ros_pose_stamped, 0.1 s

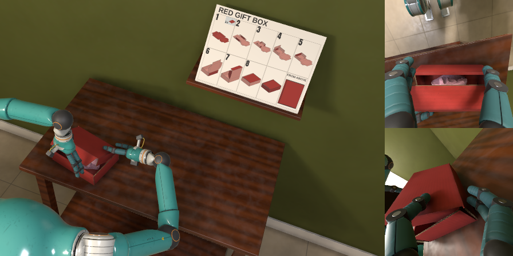R 586 -51 74, 10 96 -26, 71 -25 -66, 70, tips 0 -44 146, 12 43 147, -12 43 147. L 415 63 119, -7 2 -100, 26 96 1, 126, tips 0 75 146, 12 -74 147, -12 -74 147. Base. Camera -385 -546 1455, 66 12 -74, 32 -94 13
right_pose: {position: {x: 0.5856, y: -0.0513, z: 0.0736}, orientation: {x: -0.743, y: -0.280, z: -0.272, w: 0.544}}
right_gripper: {position: 0.0702}
right_thumb: {thumb_x: 0.0000, thumb_y: -0.0444, thumb_z: 0.1455}
right_index: {index_x: 0.0115, index_y: 0.0431, index_z: 0.1465}
right_middle: {middle_x: -0.0115, middle_y: 0.0428, middle_z: 0.1466}
left_pose: {position: {x: 0.4148, y: 0.0633, z: 0.1186}, orientation: {x: -0.133, y: -0.991, z: -0.008, w: 0.034}}
left_gripper: {position: 0.1261}
left_thumb: {thumb_x: 0.0000, thumb_y: 0.0751, thumb_z: 0.1458}
left_index: {index_x: 0.0115, index_y: -0.0737, index_z: 0.1467}
left_middle: {middle_x: -0.0115, middle_y: -0.0738, middle_z: 0.1469}
base: {forward: 0.0000, left: 0.0000, turn_left: 0.000}

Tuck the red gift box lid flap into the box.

right_pose: {position: {x: 0.5854, y: -0.0512, z: 0.0733}, orientation: {x: -0.743, y: -0.280, z: -0.271, w: 0.544}}
right_gripper: {position: 0.0700}
right_thumb: {thumb_x: 0.0000, thumb_y: -0.0436, thumb_z: 0.1455}
right_index: {index_x: 0.0115, index_y: 0.0434, index_z: 0.1467}
right_middle: {middle_x: -0.0115, middle_y: 0.0429, middle_z: 0.1461}
left_pose: {position: {x: 0.4165, y: 0.0634, z: 0.1214}, orientation: {x: -0.134, y: -0.990, z: -0.010, w: 0.049}}
left_thumb: {thumb_x: 0.0000, thumb_y: 0.0750, thumb_z: 0.1459}
left_index: {index_x: 0.0115, index_y: -0.0740, index_z: 0.1465}
left_middle: {middle_x: -0.0115, middle_y: -0.0736, middle_z: 0.1471}
base: {forward: -0.0001, left: 0.0001, turn_left: 0.000}
